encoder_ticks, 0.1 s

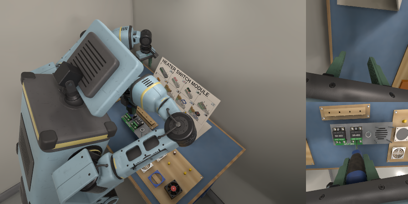R joints 138 15 -88 117 -67 87 83, 331 -1 197, 1 1 -100, 31 -95 0, 29. L joints 124 43 -95 75 96 -92 122, 600 317 126, 1 0 -100, -100 0 -1, 51. Torso joints 416. Base. Camera 80 -553 973, 36 53 -76, 85 -53 4
3621,2218,1046,3377,1281,3036,2996,29,3462,2533,963,2901,3140,1004,3434,51,416,0,0,2048

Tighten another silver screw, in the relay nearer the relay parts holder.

3620,2213,1068,3356,1295,3063,2914,0,3462,2534,963,2901,3140,1004,3434,51,416,0,0,2048
